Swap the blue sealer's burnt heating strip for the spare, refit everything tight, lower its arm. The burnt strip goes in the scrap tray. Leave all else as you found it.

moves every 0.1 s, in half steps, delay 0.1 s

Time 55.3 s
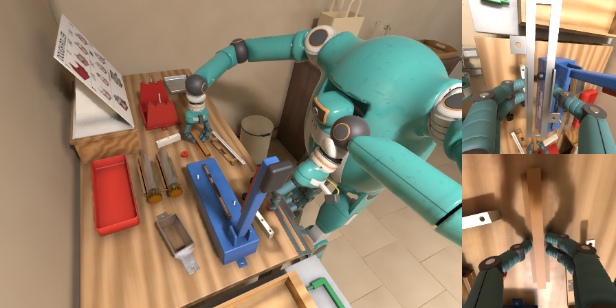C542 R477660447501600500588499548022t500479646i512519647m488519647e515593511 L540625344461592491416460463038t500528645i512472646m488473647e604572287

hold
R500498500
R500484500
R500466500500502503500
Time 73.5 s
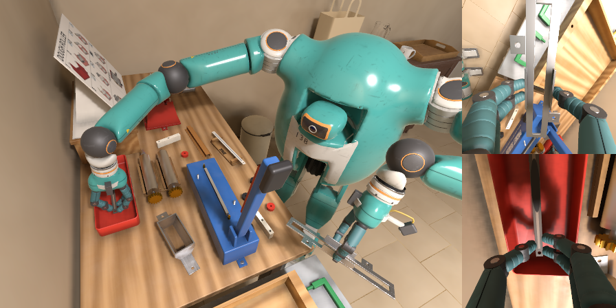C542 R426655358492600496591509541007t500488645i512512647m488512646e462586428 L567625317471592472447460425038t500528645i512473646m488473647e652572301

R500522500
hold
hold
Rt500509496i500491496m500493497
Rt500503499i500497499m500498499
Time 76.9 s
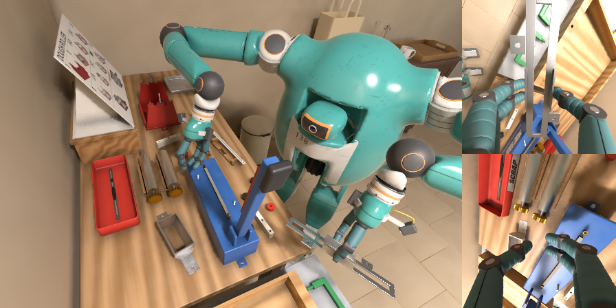C542 R478629380477593472559536572020t500481645i512518647m488518646e458570463 L568625317471591472447460425038t500528645i512473646m488473647e652572301

hold
hold
B500500499
B498501493
B495504480
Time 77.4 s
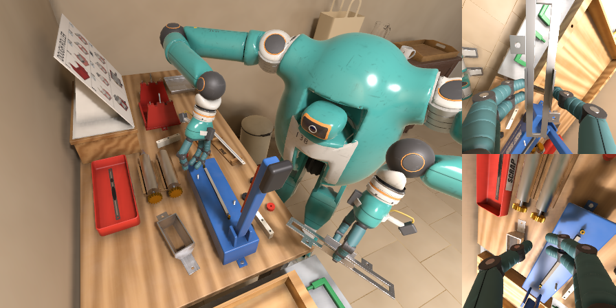C542 R478629381477593473560536571020t500481645i512518647m488518646e459570464 L567625317470592473447460425038t500528645i512473646m488473647e651572300

B492507465
B490509452
B487512442
B486513435
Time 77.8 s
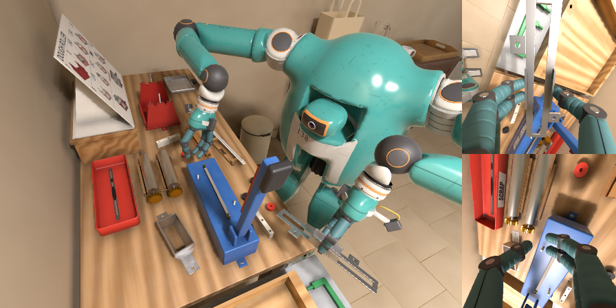C542 R479629395474593475568536564020t500481645i512518647m488518646e467570477 L560625321468592476438460432038t500528645i512473646m488473647e644572296

B485514430
B484515427
B484514428
B486513434
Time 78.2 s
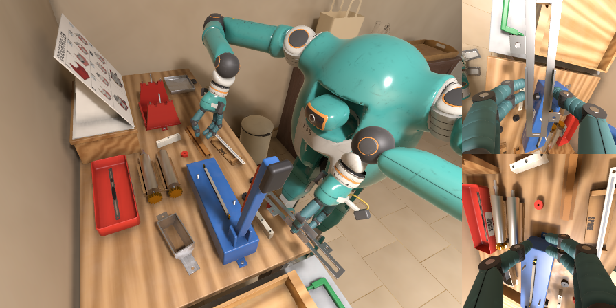C542 R486629424469593482581536546020t500481645i512518647m488518646e497570509 L547625334463592485424460449038t500528645i512473646m488473647e620572288

B487512441
B489510451
B492507463
B495504477
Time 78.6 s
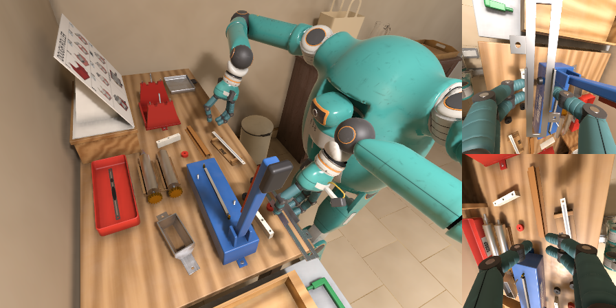C542 R495629442466593487587536533020t500481645i512518647m488518646e518570524 L541625343461591491417460461038t500528645i512473646m488473647e606572287

B498502491
hold
hold
hold
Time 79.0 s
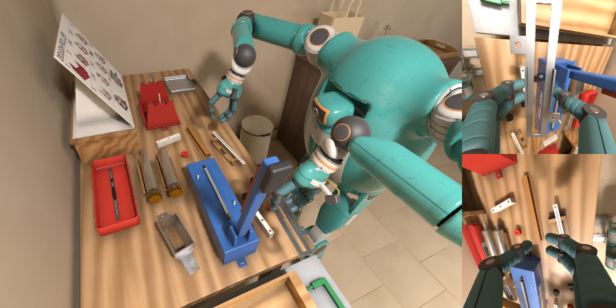C542 R495629443466593488588536532020t500481645i512518647m488518646e521570525 L540625344461592491416460462038t500528645i512473646m488473647e605572287

hold
hold
R503502500502498499500
R519508497505494490500
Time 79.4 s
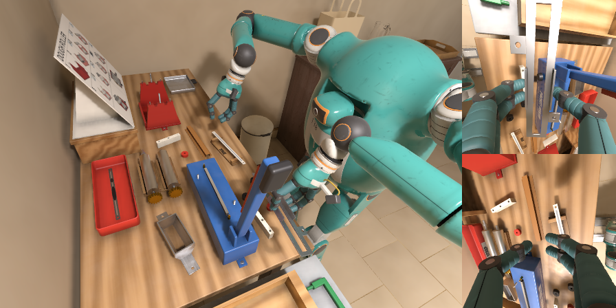C542 R496629444466593488588536532020t500481645i512518647m488518646e521570525 L540625344461591491416460462038t500528645i512473646m488473647e605572287

R533518495511488482500
R530534495513486478500
R520546499512484477500
R510554499510484475500
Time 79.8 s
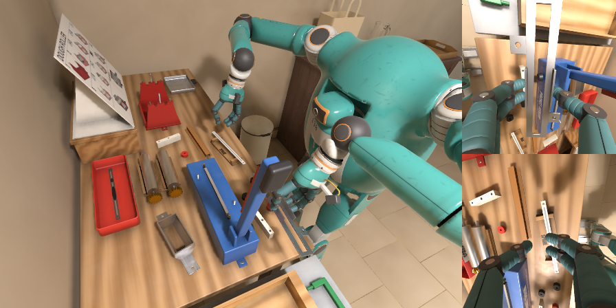C542 R502636443482598494588519543020t500481645i512518647m488518646e518575521 L540625344461592491416460462038t500528645i512473646m488473647e605572287

R504554499512484477500
R502548499510486478500
R500538500507488483500
R500522500503494492500
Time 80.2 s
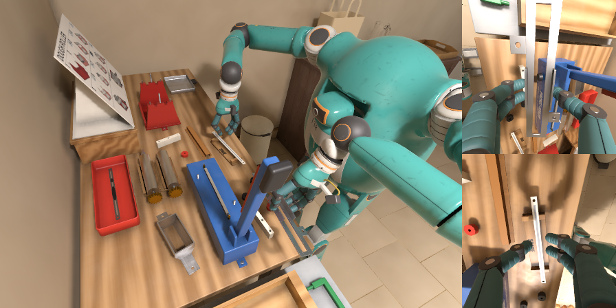C542 R503647443499600499584501554020t500481645i512518647m488518646e515581517 L540625344461592491416460462038t500528645i512473646m488473647e605572287

hold
R500500500500500500500
hold
hold
R497514500500498500500t500496500i500504500m500504500
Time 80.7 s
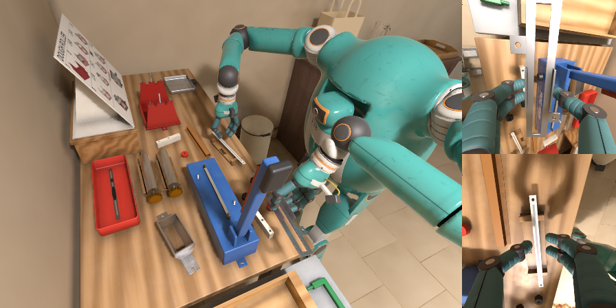C542 R503648443500600500584500554020t500481645i512518647m488518646e515582516 L540625344461591491416460462038t500528645i512473646m488473647e605572287

R496530498500496500500
R497532500
R497526500500498500500
R500520500
